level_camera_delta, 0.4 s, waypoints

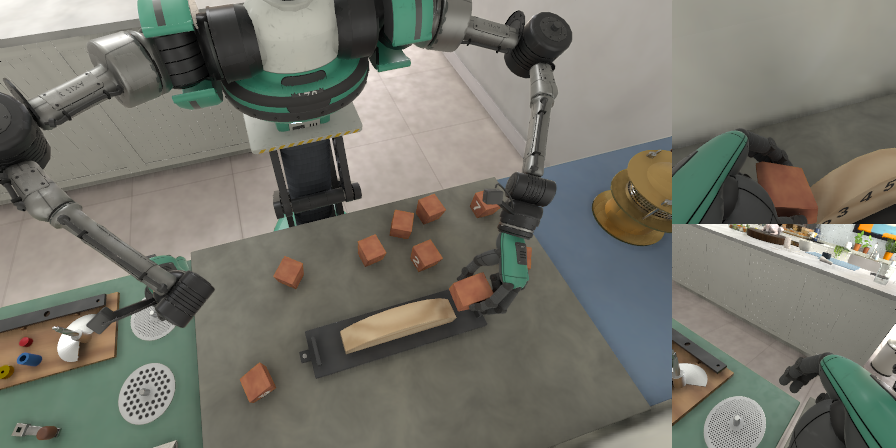R -361 619 204, -39 91 -12, -49 -10 87, 77, tips 15 1 124, 24 93 126, 6 93 125, -10 40 66, -21 39 60. L 262 625 209, -51 83 -21, -25 9 96, 44, tips 16 -17 125, 24 -76 126, 7 -76 125, -10 -43 56, -22 -42 51. Base. Camera 759, -1 86 51, 100 1 0

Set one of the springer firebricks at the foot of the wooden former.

R500500500500500499501t500500500i500500500m500500500r500500502l500501501 L523538500499492501485t504463488i498521495m499518494r500500500l500500500 B500500500
